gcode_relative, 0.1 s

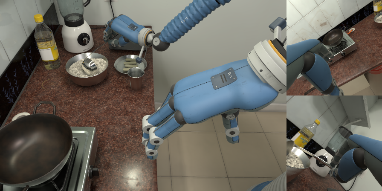R 1007 -642 124, 54 -51 -67, 61 -32 73, 0, tips 27 60 197, 38 84 200, 7 84 198, -22 84 192. L 716 105 312, 0 0 -100, -100 0 0, 154, tips 27 17 196, 37 -167 198, 7 -168 200, -22 -169 194. Camera 829 437 749, 0 -73 -69, -100 -1 1

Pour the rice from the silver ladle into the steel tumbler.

T1 G91 G1 X-2.9 Y-4.3 Z5.0
T2 G91 G1 X0.0 Y-0.1 Z0.0
